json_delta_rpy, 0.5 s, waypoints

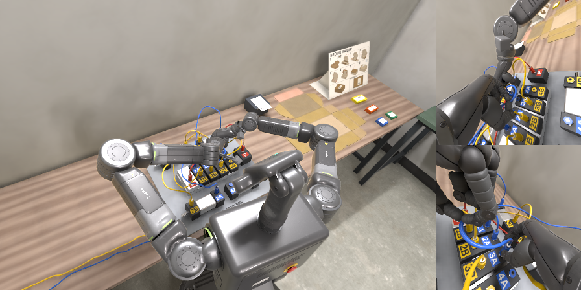R 502 -85 917, -18 25 -95, 66 75 7, 9, tips 15 35 124, 24 58 125, 6 59 125, -10 42 56, -22 42 51. L 423 -53 990, 15 -11 -98, -79 58 -19, 0, tips 17 -38 107, 19 -52 109, 7 -45 63, -10 -43 56, -22 -42 51. Base. Camera -171 291 1863, 56 -32 -76, -39 -92 10

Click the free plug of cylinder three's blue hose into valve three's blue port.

{"right": {"position": {"x": 0.1, "y": 1.5, "z": 0.2}, "grip": 0.00, "thumb": {"thumb_x": 1.9, "thumb_y": 14.3, "thumb_z": -5.0}, "index": {"index_x": -2.4, "index_y": -9.4, "index_z": -3.6}, "middle": {"middle_x": -0.5, "middle_y": -7.9, "middle_z": -3.7}, "ring": {"ring_x": -0.2, "ring_y": -0.7, "ring_z": 0.9}, "little": {"little_x": 0.7, "little_y": -0.9, "little_z": 0.5}}, "left": {"position": {"x": 1.2, "y": 2.1, "z": -0.1}, "thumb": {"thumb_x": 0.9, "thumb_y": -9.4, "thumb_z": -5.1}, "index": {"index_x": 2.0, "index_y": 8.2, "index_z": -5.0}, "middle": {"middle_x": 0.0, "middle_y": 0.3, "middle_z": 0.6}, "ring": {"ring_x": -0.1, "ring_y": -0.3, "ring_z": -0.2}, "little": {"little_x": 0.3, "little_y": 0.0, "little_z": 0.0}}, "base": {"forward": 0.1, "left": 0.2, "turn_left": 0.0}}
